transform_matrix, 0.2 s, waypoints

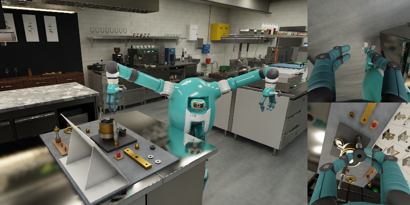R 410 -610 275, 0 -1 -100, 90 -43 1, 24, tips 0 -21 145, 12 20 146, -12 21 147. L 364 385 217, -1 0 -100, 27 -96 0, 40, tips 0 29 145, 12 -28 146, -12 -28 146. Base. Camera 1555 -508 658, -95 11 -30, 11 99 0
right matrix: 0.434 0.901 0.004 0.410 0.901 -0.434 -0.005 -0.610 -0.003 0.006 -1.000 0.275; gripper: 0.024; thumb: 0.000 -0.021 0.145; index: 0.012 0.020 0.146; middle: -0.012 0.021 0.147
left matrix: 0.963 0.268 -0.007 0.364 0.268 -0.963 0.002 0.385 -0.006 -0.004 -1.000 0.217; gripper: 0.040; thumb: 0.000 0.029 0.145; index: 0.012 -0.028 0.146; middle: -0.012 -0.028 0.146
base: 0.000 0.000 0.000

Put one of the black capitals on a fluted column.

right matrix: 0.434 0.901 0.004 0.410 0.901 -0.434 -0.005 -0.610 -0.003 0.006 -1.000 0.269; gripper: 0.009; thumb: 0.000 -0.003 0.138; index: 0.012 0.006 0.141; middle: -0.012 0.004 0.141
